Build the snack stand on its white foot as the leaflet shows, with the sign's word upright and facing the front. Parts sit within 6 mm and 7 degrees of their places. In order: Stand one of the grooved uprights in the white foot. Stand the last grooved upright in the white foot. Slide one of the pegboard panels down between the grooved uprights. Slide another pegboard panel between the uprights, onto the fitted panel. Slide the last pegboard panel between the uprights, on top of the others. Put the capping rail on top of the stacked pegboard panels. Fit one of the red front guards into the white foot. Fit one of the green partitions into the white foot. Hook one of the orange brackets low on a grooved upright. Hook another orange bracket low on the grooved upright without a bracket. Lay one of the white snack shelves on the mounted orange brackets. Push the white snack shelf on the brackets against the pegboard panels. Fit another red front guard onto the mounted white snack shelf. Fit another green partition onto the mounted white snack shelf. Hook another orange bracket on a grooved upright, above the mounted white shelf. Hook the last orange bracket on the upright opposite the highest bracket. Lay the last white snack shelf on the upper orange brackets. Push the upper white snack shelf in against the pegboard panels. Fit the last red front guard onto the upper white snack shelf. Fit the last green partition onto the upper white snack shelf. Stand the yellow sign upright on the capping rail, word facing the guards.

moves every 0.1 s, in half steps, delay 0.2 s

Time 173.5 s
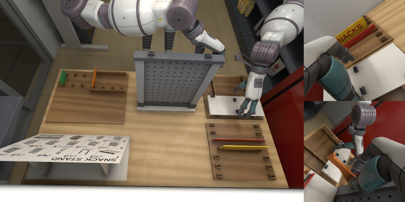C562 R561630354506594466600493500001t522547654i530568655m505569654e433611412 L621676343501600499501501600118t521513652i530377656m506371654e683597463

R500502498t502512496i500491496m500496498
Rt501503499i500497499m500499500
R500500498t500499500i500501500m500501500
hold
R500498500i500501500m500501500
R500494500t500499500i500501500m500501500
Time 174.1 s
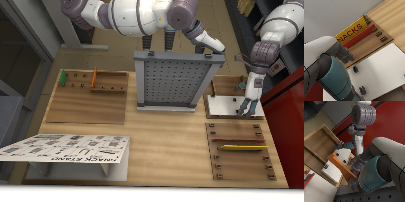C562 R561630353506594466600493500003t522546654i530569655m505570654e433611412 L621676342501600499501501600118t521513652i530377656m506371654e683597463

R500480504t500497500i500503500m500504500
R500466506t500493500i500509500m500507500
R500456510t500494499i500507499
R496452512i500504499
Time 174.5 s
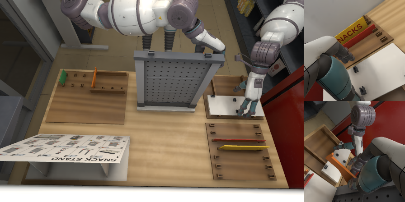C562 R561627354506594466600493499008t522544654i530571655m505572654e433609411 L621676342501600499501501600118t521513652i530377656m506371654e683597463

R480452514t500499500m501500500
R458454517
R430462521e436480519
R406470523e419482533
